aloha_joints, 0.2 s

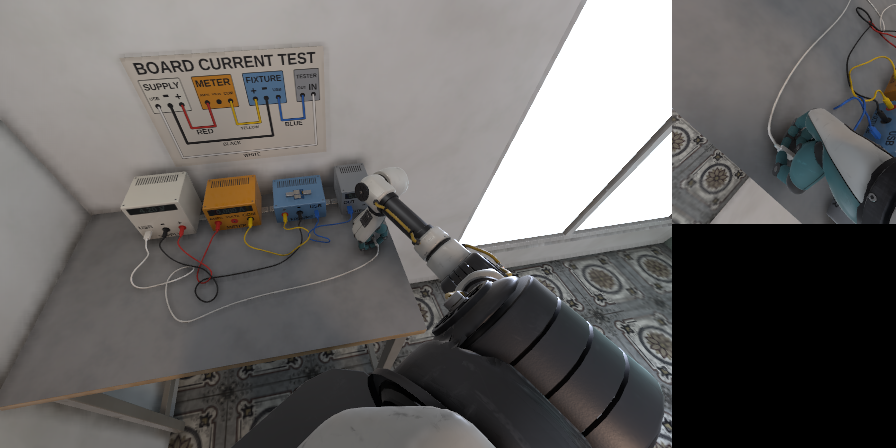R joints 9 41 84 55 -91 -75, 370 -475 3, -12 -36 -92, 29 88 -38, 0, tips 19 34 107, 20 52 107, 7 45 62, -10 43 56, -22 42 51. Torso joints 435. Base. Head -40 49. Camera 50 -54 685, 50 -42 -75, -64 -77 0
[0.158, 0.721, 1.473, 0.956, -1.586, -1.308, 0.00, 0.019, 0.034, 0.107, 0.020, 0.052, 0.107, 0.007, 0.045, 0.062, -0.010, 0.043, 0.056, -0.022, 0.042, 0.051, 0.435, 0.000, 0.000, 0.000, -0.699, 0.848]

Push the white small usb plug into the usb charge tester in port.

[0.158, 0.711, 1.462, 0.940, -1.585, -1.315, 0.00, 0.020, 0.043, 0.103, 0.021, 0.044, 0.102, 0.007, 0.044, 0.063, -0.010, 0.043, 0.056, -0.021, 0.041, 0.051, 0.435, 0.000, 0.000, 0.000, -0.698, 0.849]
